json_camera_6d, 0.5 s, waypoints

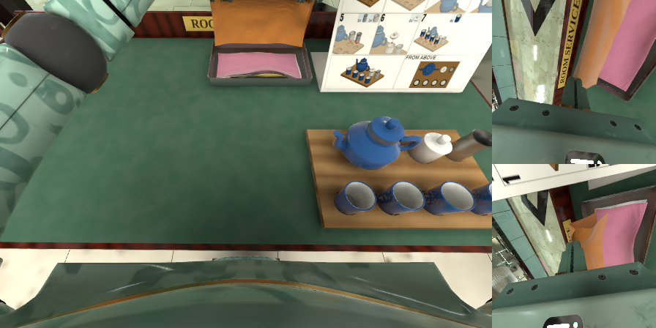R 134 -406 444, 0 -25 97, 0 97 25, 2. L -52 -408 443, -2 -25 97, -1 97 25, 2. Base. Head 0 63. Camera 1220, 0 -45 -89
{"right": {"position": [0.134, -0.406, 0.444], "rotation": [1.000, -0.002, -0.004, 0.003, 0.968, 0.249], "gripper": 0.002}, "left": {"position": [-0.052, -0.408, 0.443], "rotation": [1.000, 0.002, 0.017, -0.006, 0.968, 0.249], "gripper": 0.002}, "base": [0.000, 0.000, 0.000], "head": [-0.001, 1.099]}

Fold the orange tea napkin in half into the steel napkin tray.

{"right": {"position": [0.134, -0.445, 0.489], "rotation": [1.000, 0.000, -0.006, 0.002, 0.925, 0.379], "gripper": 0.003}, "left": {"position": [-0.053, -0.447, 0.488], "rotation": [1.000, 0.007, 0.015, -0.012, 0.924, 0.382], "gripper": 0.003}, "base": [0.000, 0.000, 0.000], "head": [0.000, 1.099]}
